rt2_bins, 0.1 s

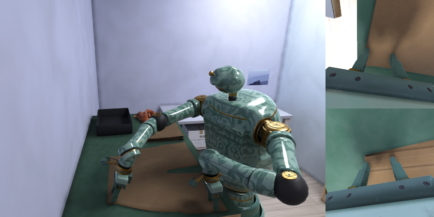R 707 -45 21, 33 -10 -94, -30 -95 0, 50. L 358 188 19, -14 4 -99, -32 -95 0, 50. Base. Camera 924 783 677, -45 -84 -30, -88 47 1

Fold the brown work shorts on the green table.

0 128 128 127 128 128 128 140 128 128 127 128 128 128 140 128 128 128
